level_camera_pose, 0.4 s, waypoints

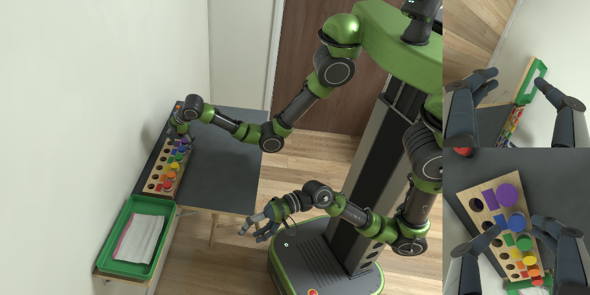R -174 969 1036, 0 100 0, 92 0 -39, 48, tips 0 -33 145, 12 32 146, -12 32 147. L 92 883 544, -67 71 -23, -67 -71 -23, 60, tips 0 39 145, 12 -38 146, -12 -38 147. Base. Camera 1045, 0 69 72, 100 0 0
R457742509500600500592500461048t500500500i500500500m500500500 L523721386433571477433429477060t500500500i500500500m500500500 B500500500

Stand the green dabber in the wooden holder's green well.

R457741510500600500592500460035t500509500i500491500m500495500
